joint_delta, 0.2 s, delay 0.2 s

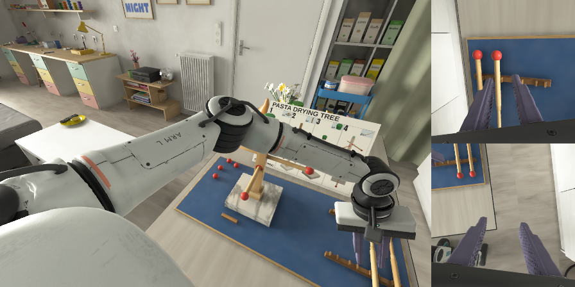R joints 113 70 -88 126 -81 97 -124, 393 -290 343, 24 0 -97, 0 -100 0, 54. L joints 88 8 -108 67 103 -53 77, 553 -53 117, 9 -34 -94, -36 86 -35, 30. Torso joints 400. Base. Head 45 36. Camera 132 62 625, 57 57 -59, 71 -71 0

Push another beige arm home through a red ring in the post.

R500500500500500500500500 L456462513440492516407500 B500500500 E500501
